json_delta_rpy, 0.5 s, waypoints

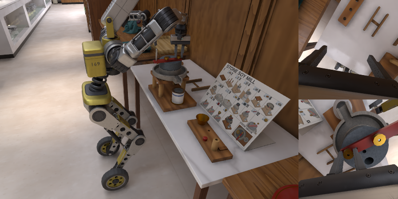R 427 -110 283, 0 0 -100, -96 29 0, 26. L 385 302 252, 24 9 -97, 34 -94 0, 110. Base. Camera -108 -1144 697, 27 80 -54, 95 -31 1

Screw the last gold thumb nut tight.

{"right": {"position": {"x": 0.1, "y": 0.0, "z": 1.0}, "rotation": {"roll": 0.0, "pitch": 0.0, "yaw": -0.6}, "grip": 0.38}, "left": {"position": {"x": 0.0, "y": 0.0, "z": 0.2}}, "base": {"forward": -0.1, "left": 0.0, "turn_left": 0.0}}
